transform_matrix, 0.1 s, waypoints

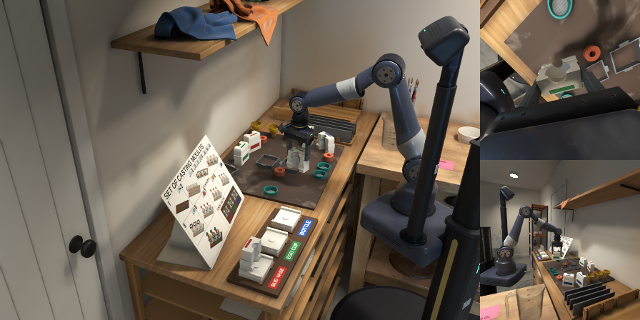R 448 233 150, -2 -1 -100, 97 23 -2, 74. Base. Camera -743 1324 1050, 72 -49 -50, -57 -82 -1
matrix: -0.234 0.972 -0.015 0.448 0.972 0.234 -0.005 0.233 -0.002 -0.016 -1.000 0.150; gripper: 0.074
base: 0.000 0.000 0.000

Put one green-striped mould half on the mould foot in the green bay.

matrix: -0.687 0.726 -0.025 0.396 0.726 0.687 -0.023 0.314 0.000 -0.034 -0.999 0.150; gripper: 0.064
base: 0.001 -0.001 0.000
